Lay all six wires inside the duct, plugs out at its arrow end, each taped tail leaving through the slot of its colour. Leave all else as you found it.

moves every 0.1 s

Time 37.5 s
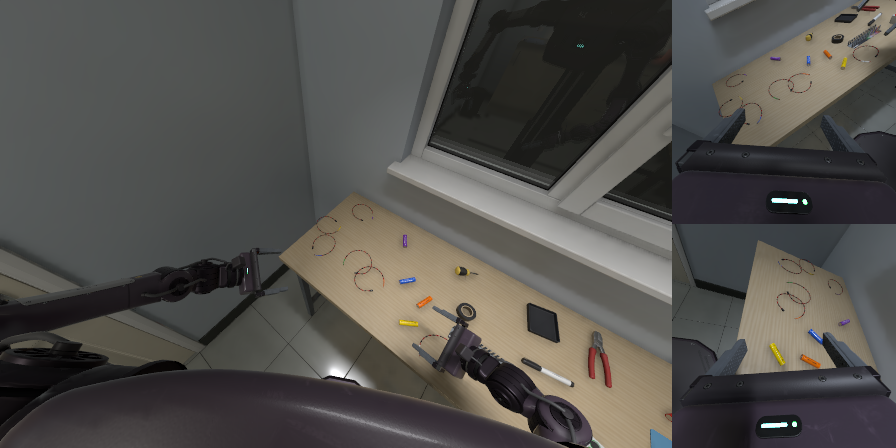C551 R566674296453556568553457573110e561617188 L461660334579549537525530408110e377571261

R501500499 L501499499
B500500496
B502501485
B503502471
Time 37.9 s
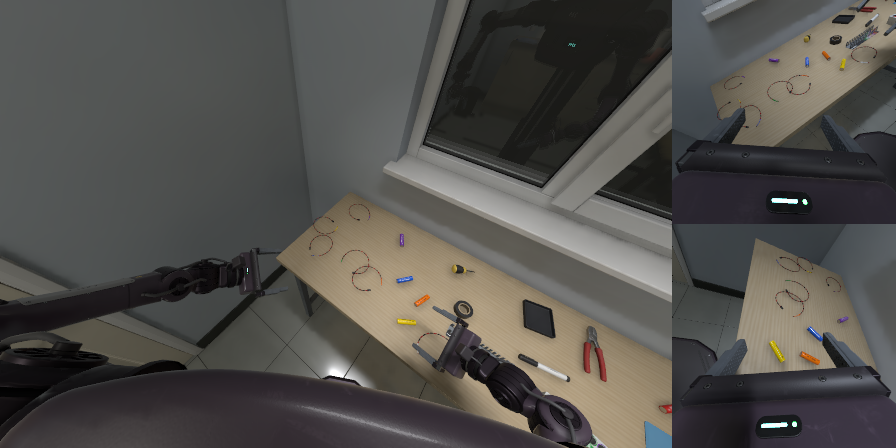C550 R566674296453556568553457573110e561617188 L461660334579549537525530408110e377571261

B505502457
B506502446
B507503438
B508504432
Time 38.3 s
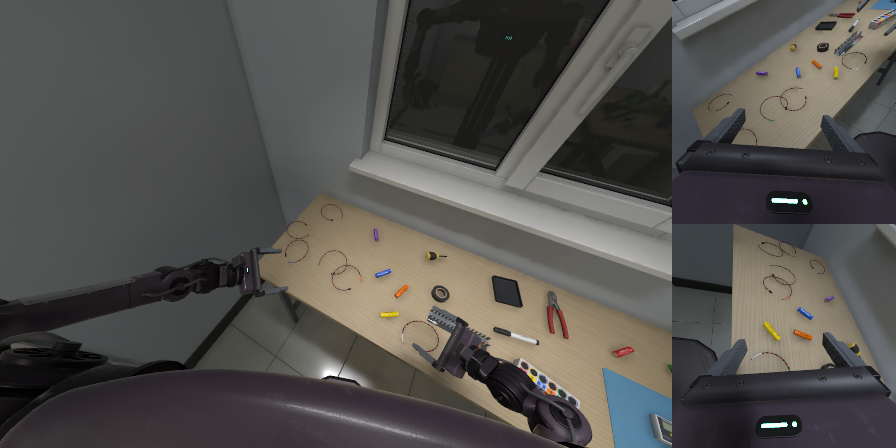C551 R566674296453556568553457573110e561617188 L461660334579549537525530408110e377571261

B508504429
B508503430
B507503433
B507503438
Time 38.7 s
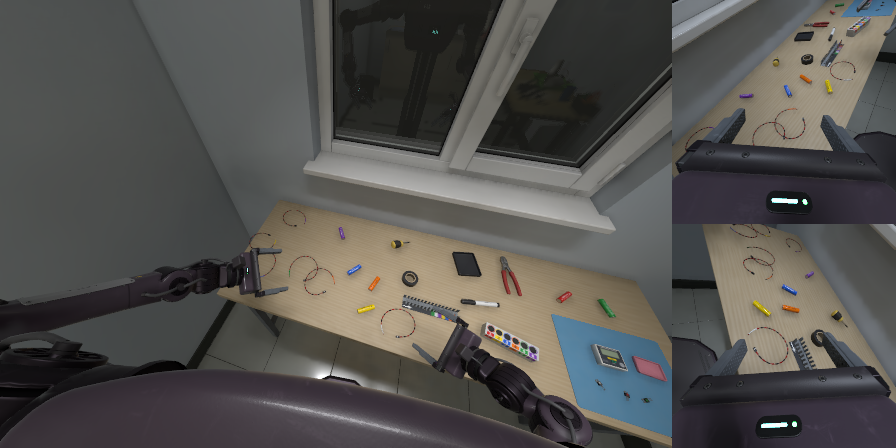C551 R566674296453556568553457573110e562617189 L461660334579549537525529408110e376571257

B506502447
B505502460
R500499499 B503502473
B501501487
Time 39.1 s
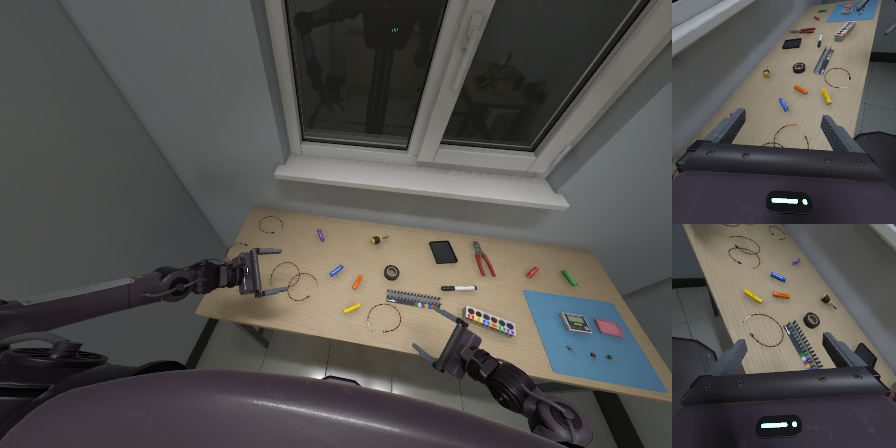C551 R566674295453556568553457573110e561617188 L461660333579549537525529408110e376571259

hold
hold
hold
hold
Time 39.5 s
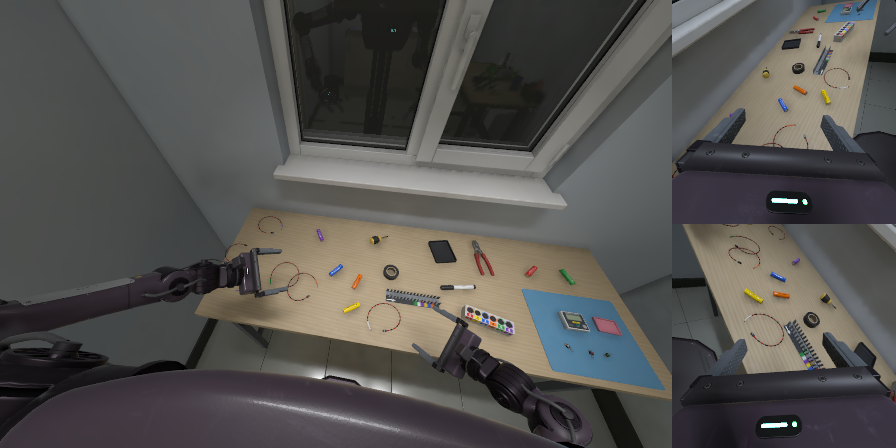C550 R566674296453556568553457573110e561617188 L461660334579549537525530408110e377571261

hold
L501499499
Re500503499 Le499500500
R500499498e500506499 Le498501499
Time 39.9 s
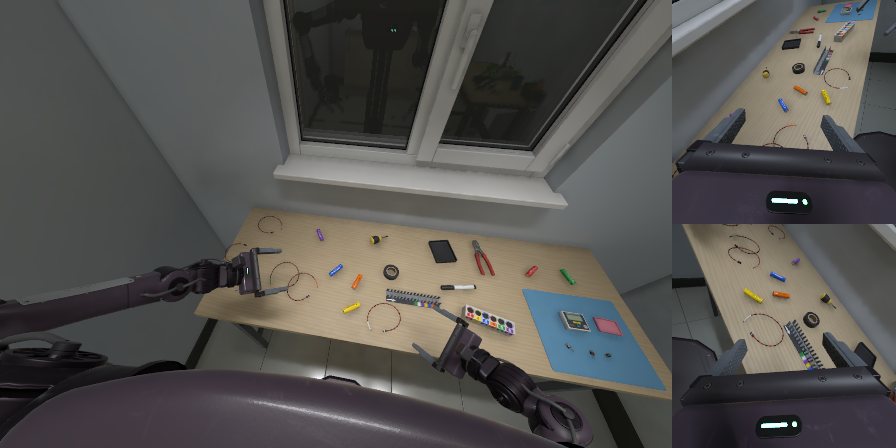C551 R566673296453556568553457573110e561616188 L461659334579549537525530408110e377570261

Re500508498 Le498502499
R501498499e500510498 Le498502499
Re501513498 L501498499e497503499
Re501515498 Le497503498
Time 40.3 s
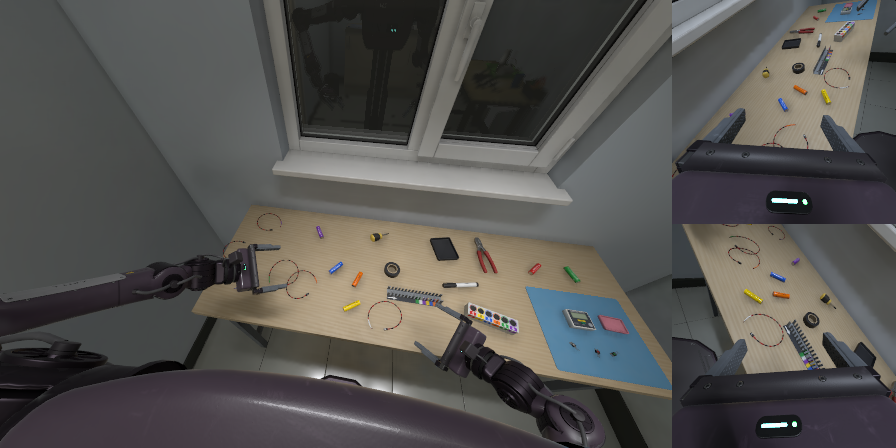C551 R566668296453556568553457573110e561616187 L461654333579550537525529408110e376566260

Re501516498 Le497504498
Re502517498 Le497504498
Re503518498 Le497504498
Re503519498 Le498504498
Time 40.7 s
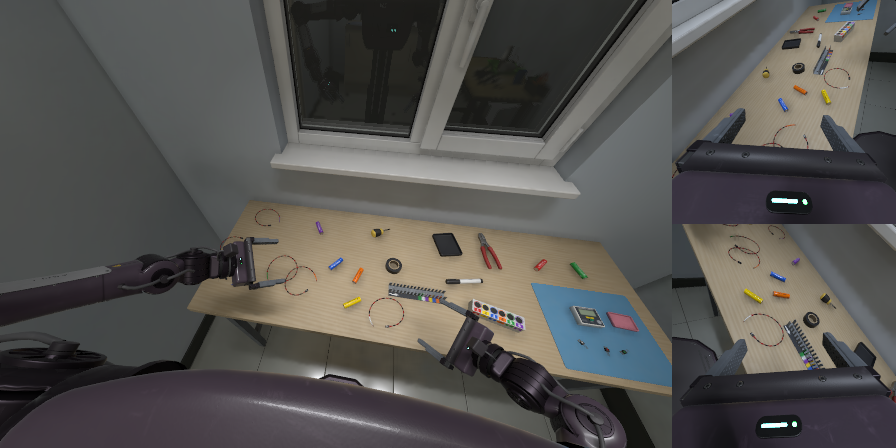C551 R566658296453557568553457573110e561614186 L461645334579549537525530408110e375559259

Re503519499 Le498505497
Re504519499 Le498505497
Re505519499 Le499505497
Re505519500 Le499505497
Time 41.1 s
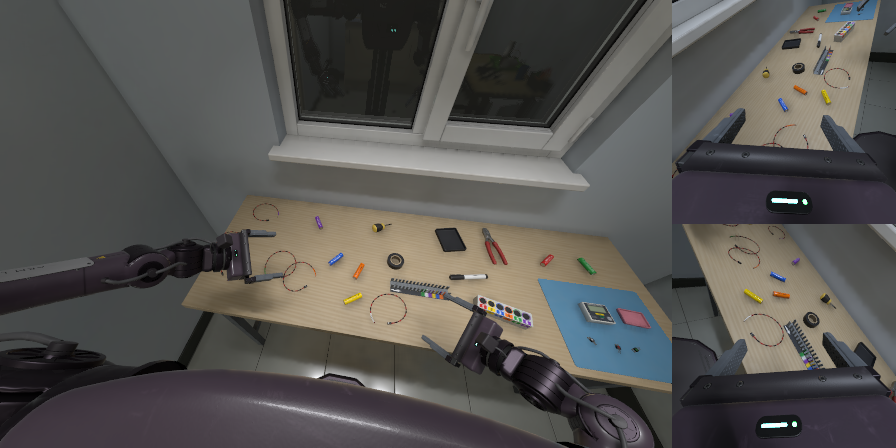C551 R566651296453556568553457573110e563615185 L461637334579550537525529408110e374553258

R501500499e505519500 Le500505497
Re506520501 Le500505497
Re506518501 Le500505497
Re505514501 Le500504497
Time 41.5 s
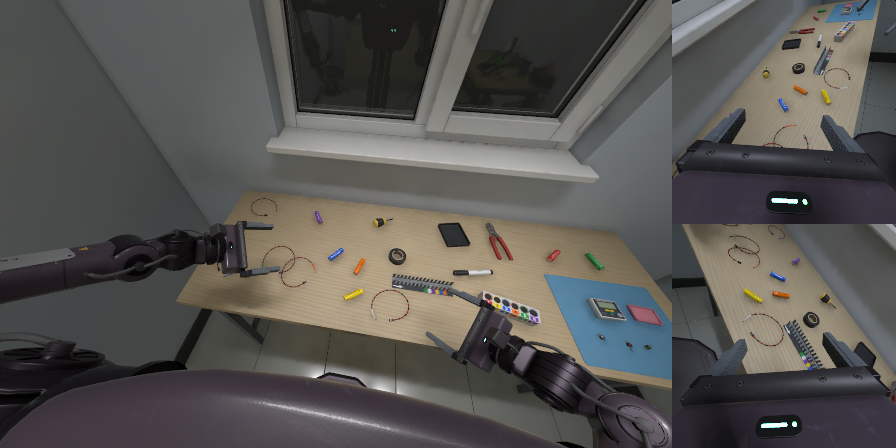C551 R566641296453556568553457573110e565614185 L461627334579549537525530408110e374545256

R500500499e504511501 L500500499e500504498
Re499511504
R501501499e492511509 L501500499
Re492508508
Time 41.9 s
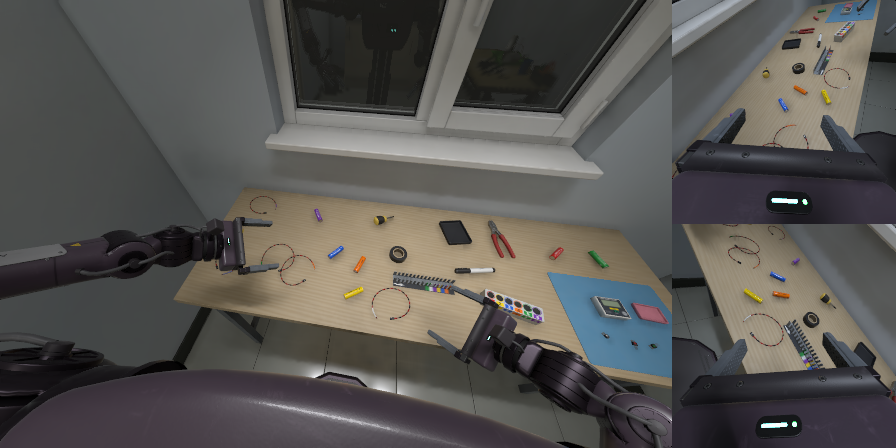C551 R566639296453556568553457573110e564616187 L461625334579549537525530408110e374543255

hold
hold
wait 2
R501500499501499499500
R501500499501498498500
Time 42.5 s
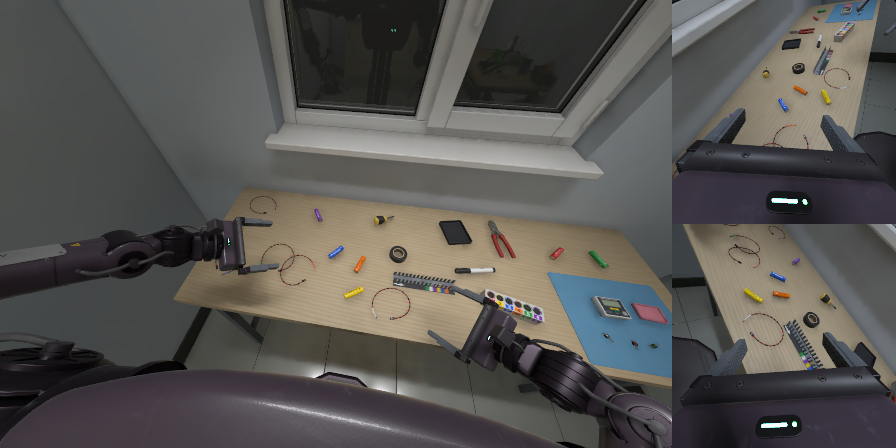C551 R566639296453556568553456573110e564617188 L461625334579549537525530408110e374543255

R501500500502497497500
R502500500503496495500
R503500500504495494500
R503500500505494493500e506498497
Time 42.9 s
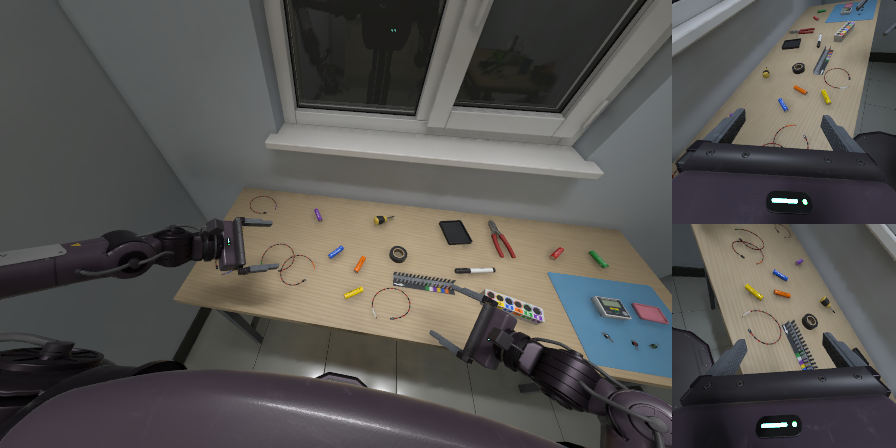C551 R567639296453557568545449574110e565617188 L461625334579549537525530408110e374543255

R503501500506493491500
R504501500507492490500e508497496
R504501500507491489500e510497496
R505501500508490488500e510497497
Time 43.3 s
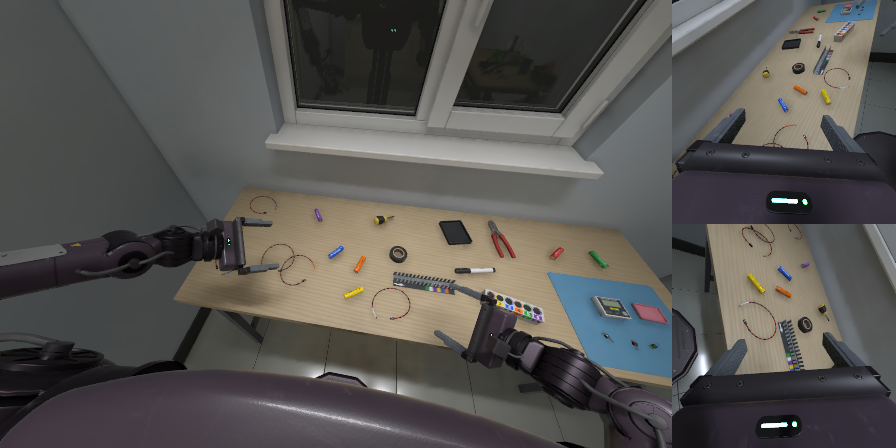C551 R568639297453557568527436572110e569615186 L461625334579549537525530408110e374543255

R505501501509489487500e511496497
R505501501510488485500e512496497
R505501501510487484500e513496497
R505501501511486484500e513495498
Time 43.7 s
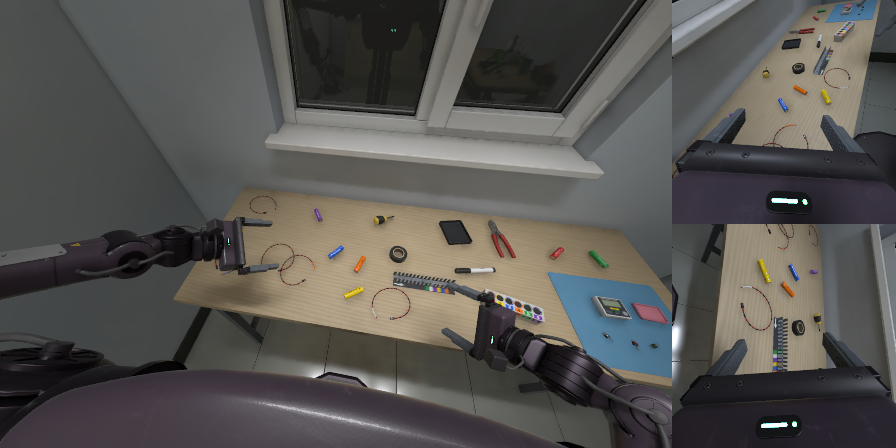C551 R570640298454558567498423564110e574613185 L461625334579549537525530408110e374543255

R505501501512485482500e514494498
R506502502512484481500e515494498
R506502502512483480500e516493498
R506502502513483480500e516492498
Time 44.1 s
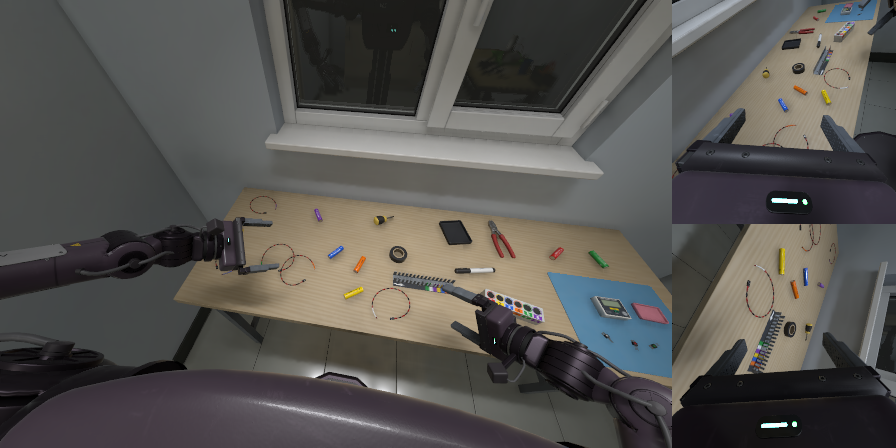C551 R572641299454559567461419544110e581611184 L461625334579549537525530408110e374543255

R505502501514482479500e516492498
R506502501515481478500e517491498
R506502502515480477500e518491500
R506502502515479477500e518490501
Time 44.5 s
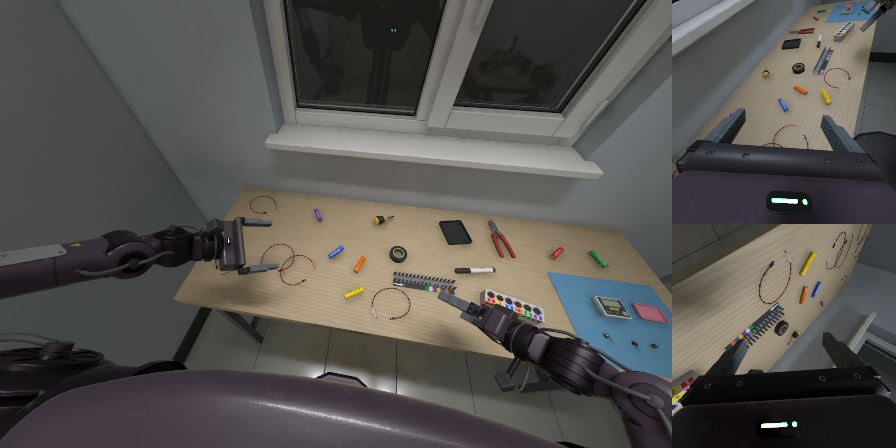C551 R575642300454559566427432510110e588606183 L461625334579549537525530408110e374543255

R506502502515479477500e518489501
R506503502516478476500e518489501
R505503502516478475500e518489501
R505503501516478475500e518488501
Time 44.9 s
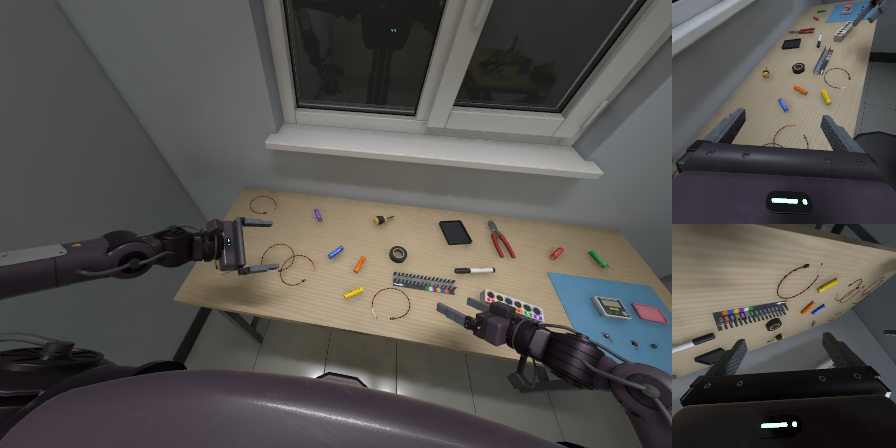C551 R577643301454561565411466469110e596601183 L461625334579549537525530408110e374543255

R505502501517477475500e518487502
R505503502517476475500e518487504
R505504502516476475500e517487505
R505503502517476475500e516487505
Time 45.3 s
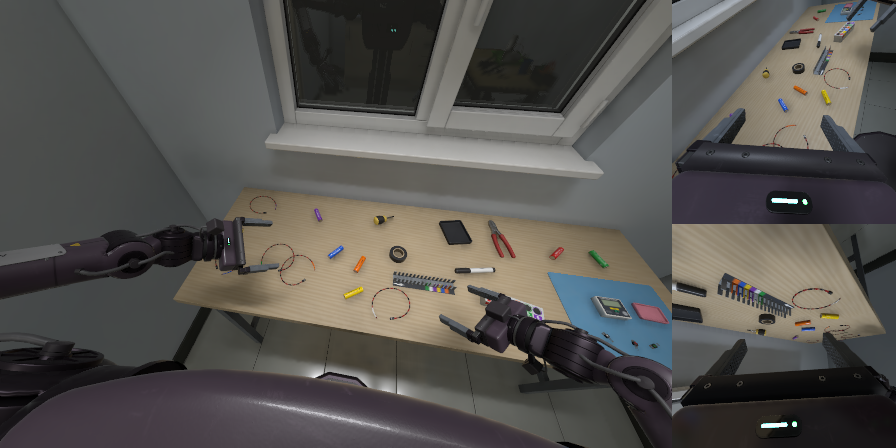C551 R579645303454562564425511435110e604595185 L461624334579549537525530408110e374543255

R505503501517475475500e517486505
R505503501517475475500e516486506
R505503502517475476500e516486507
R504503501517475476500e515486507
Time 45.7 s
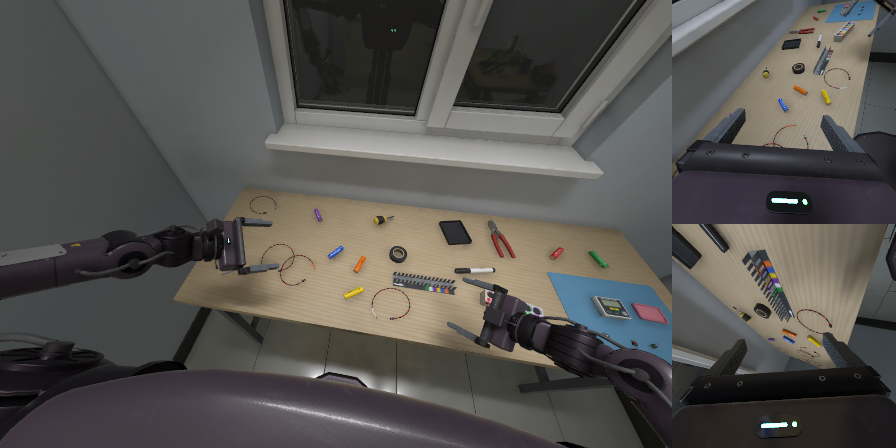C551 R581646304453563562466552422110e611589187 L461625334579549537525530408110e374543255

R503503501517475476500e514486507
R504503501516476476500
R504504501516476477500
R503503501516476478500
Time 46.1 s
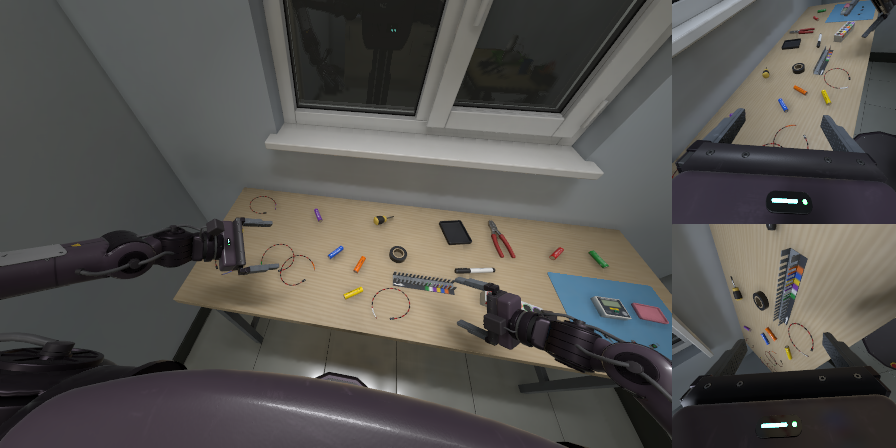C551 R583648305453565560519574435110e617583191 L461625334579549537525530408110e374543255

R503503501516476479500
R503503500516477479500
R503503500515477480500
R502502500514478480500
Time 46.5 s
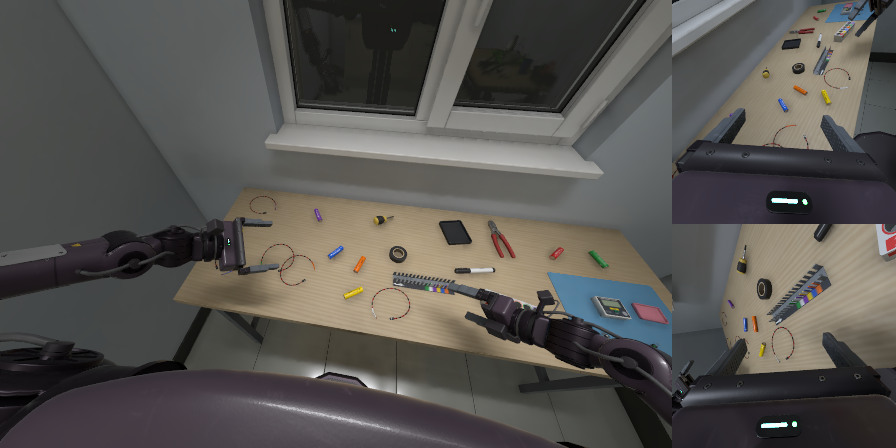C551 R584650305452566558561573468110e622577194 L461625334579549537525530408110e374543255

R502502501514479481500
R501502500514479483500
R502502500513479484500
R502502500512481484500
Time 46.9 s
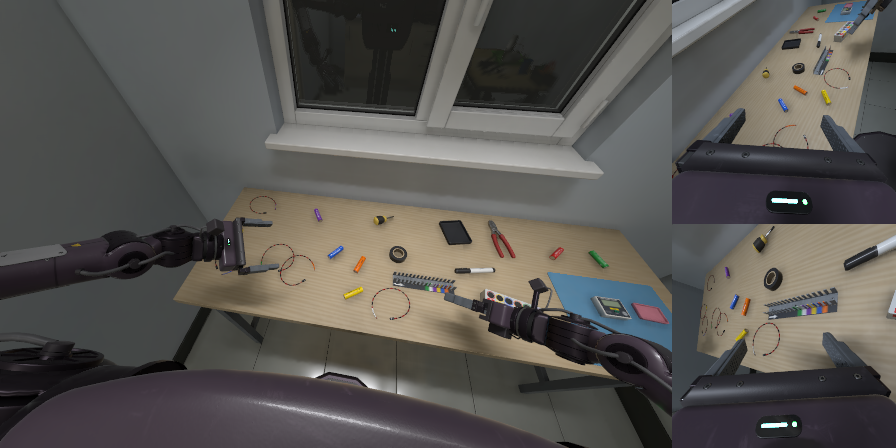C551 R585651306451567557583555506110e625572198 L461625334579549537525530408110e374543255

R502502500512482485500
R501502500512483486500
R501501500511484487500
R501501499510485488500
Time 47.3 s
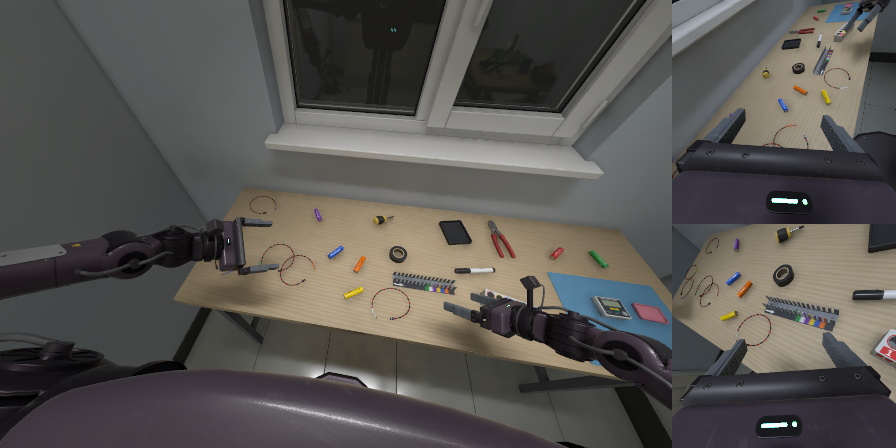C551 R586652307451567556587535534110e628568202 L460625334579549537525530408110e373543255

R501501499508486489500
R501501500508488490500
R501501500507489492500
R500501499506490493500
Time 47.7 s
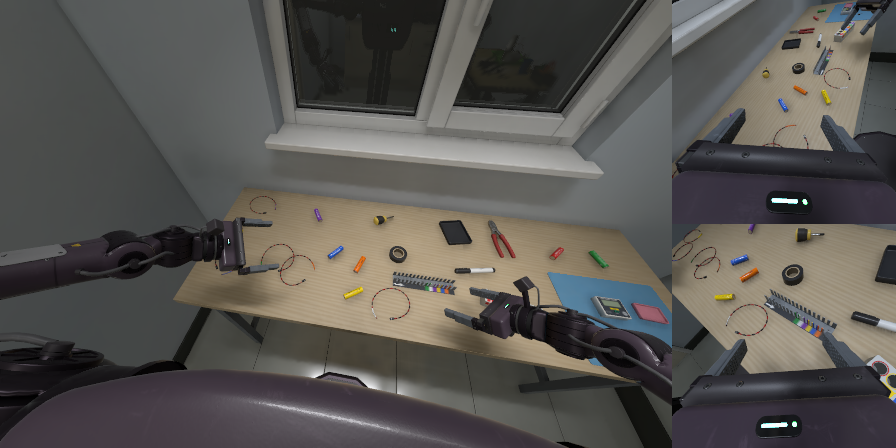C551 R586653307450568554581514557110e629565205 L460625333579549537525530408110e373543255

R500499499506492494500
R500500499505493495500
R500499499504494496500
R500499499502496497500
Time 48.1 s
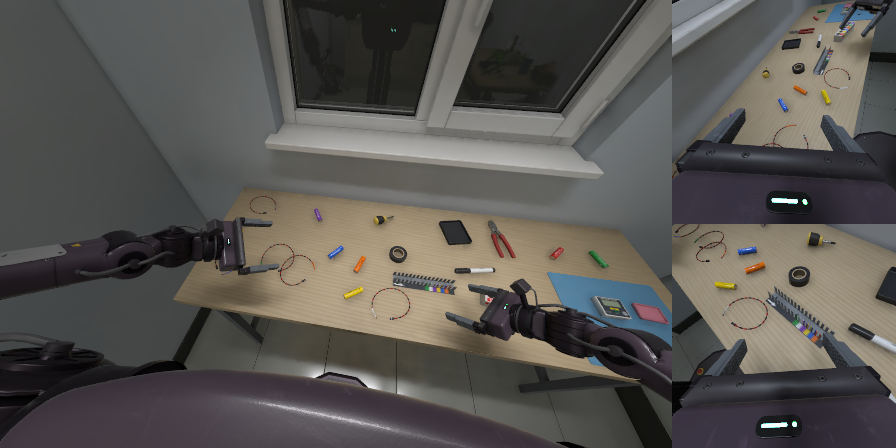C551 R586653307450568554574502567110e630564207 L460625333579549537525530408110e373543255

R500500499501498498500
R500499499501499499500
hold
hold
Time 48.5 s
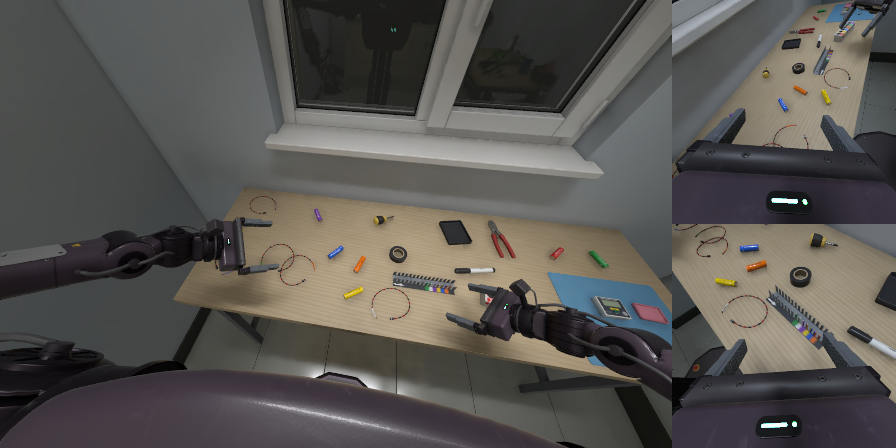C551 R586653307450568553573500568110e630563207 L460625333579549537525530408110e373543255

hold
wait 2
R500499498
R500498498
hold
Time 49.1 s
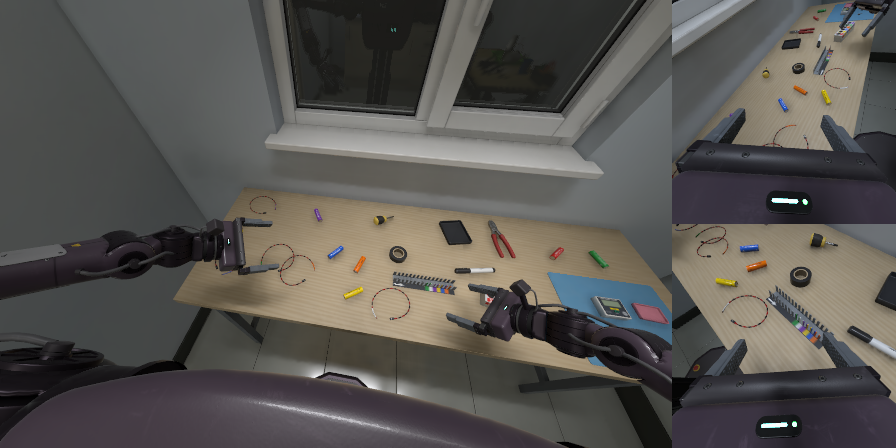C551 R586653307450568553573500568110e630564206 L460625333579549537525530408110e373543255

hold
hold
R493501499500501500500e500502501 L503506499498501501500
R484502499501503500500e498508498 L506514500496501503500
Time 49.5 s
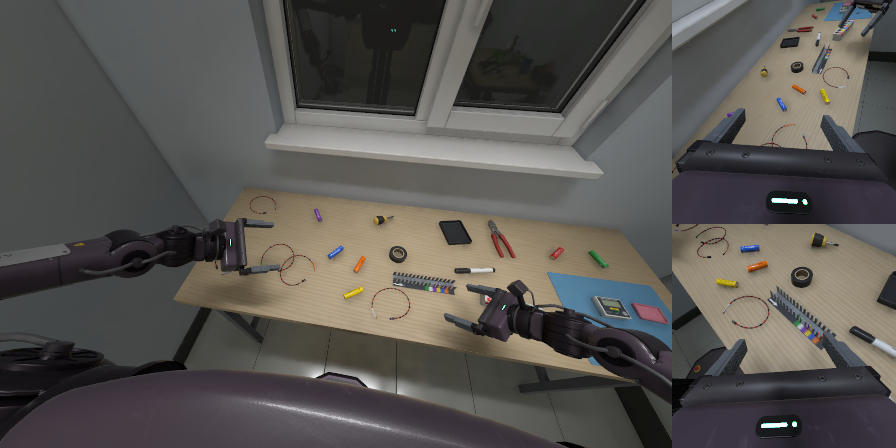C551 R585653307450568554574501568110e630564206 L461626334579550536524529407110e373544256

R474503500501505500500e497512498 L511524501494502504500
R465506500501507500500e496517499 L515533501492503506500
R457507501501509500500e490531495 L518540501489503508500
R452507501501510501460 L519543501488503508460
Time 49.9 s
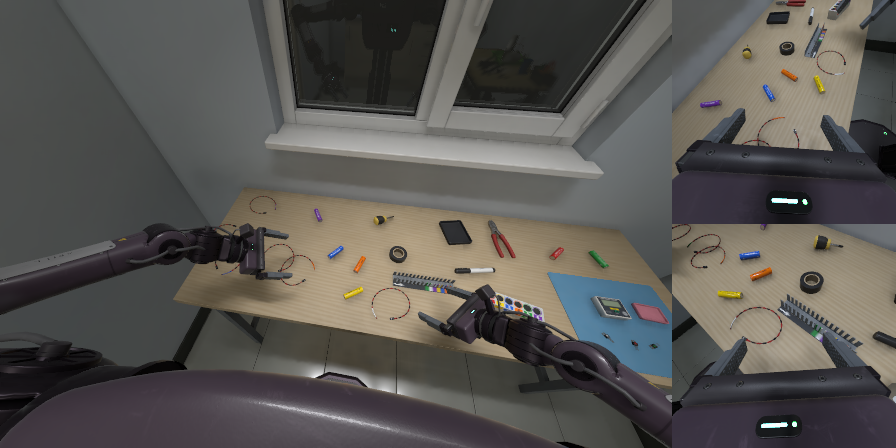C551 R567657307457567560581500558110e627573204 L469643335574563524518516403110e375563261

R450507501502510501460 L520543501488504508460
R451508501502510501460 L520541500489504508460
R452511501501510501500 L517534499491503507500
R454513500501510501460 L512525499493502505460
